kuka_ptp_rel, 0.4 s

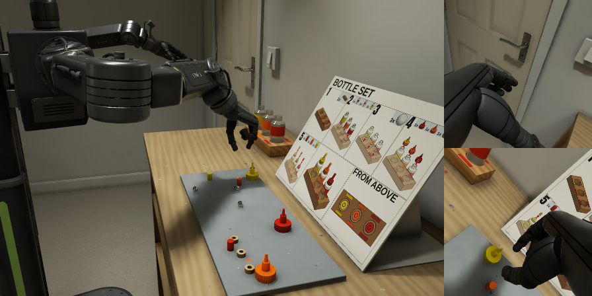R joints 102 87 -107 132 55 -63 59, 440 -324 106, 1 0 -100, 100 -8 1, 13, tips 13 21 104, 13 57 105, 5 36 62, -8 34 55, -18 33 50. L joints 108 90 -98 126 -124 50 -68, 522 330 254, 55 -57 -61, -72 -69 0, 81, tips 13 10 103, 18 -89 104, 3 -90 105, -11 -90 102, -24 -88 86. Torso joints 695. Base. Camera 3 -1088 406, 42 85 -33, 89 -45 0

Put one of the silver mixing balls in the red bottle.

R: PTP_REL {A1 -4.32, A2 6.42, A3 -2.52, A4 0.06, A5 -4.78, A6 5.86, A7 -1.71}
R: GRIP(13.1)
L: PTP_REL {A1 -0.07, A2 -0.19, A3 -0.07, A4 -0.22, A5 -0.03, A6 -0.08, A7 0.02}
